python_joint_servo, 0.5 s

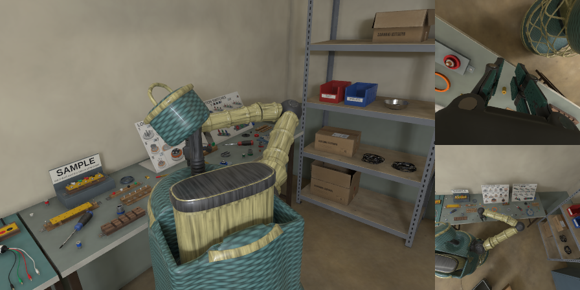R joints 123 51 85 138 119 89 48, 439 -127 111, 0 -1 -100, -61 79 -1, 26. Torso joints 400. Base. Camera -663 253 735, 84 -38 -39, -43 -90 -6
arm.servo_j([2.145, 0.885, 1.475, 2.408, 2.073, 1.551, 0.841])
arm.gripper.move(0.026)
torso.move(0.400)
base.move(0.000, 0.000, 0.000)

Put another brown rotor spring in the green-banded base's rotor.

arm.servo_j([2.105, 0.657, 1.460, 2.362, 2.026, 1.433, 0.992])
